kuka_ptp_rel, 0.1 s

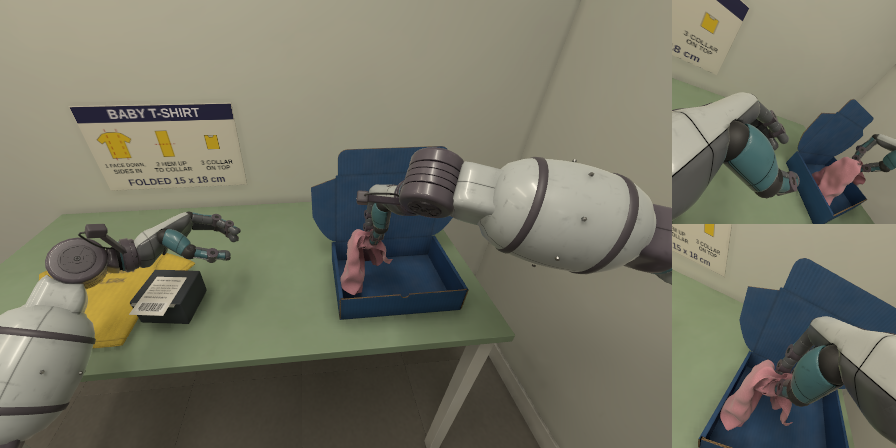R joints 104 52 -76 118 44 -73 73, 756 -141 980, 13 13 -98, 99 -4 13, 0, tips 21 47 153, 32 65 155, 4 62 155. L joints 50 32 -4 101 89 -59 27, 758 190 977, -5 -94 -34, -99 8 -8, 49, tips 22 -23 153, 30 -93 155, 6 -93 155. Torso joints 412. Base. Head -5 35. Camera 232 -8 1381, 82 -7 -57, -9 -100 0

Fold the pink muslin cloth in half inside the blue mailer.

R: PTP_REL {A1 0.06, A2 0.43, A3 0.65, A4 0.35, A5 0.30, A6 0.73, A7 -0.27}
R: GRIP(0.3)
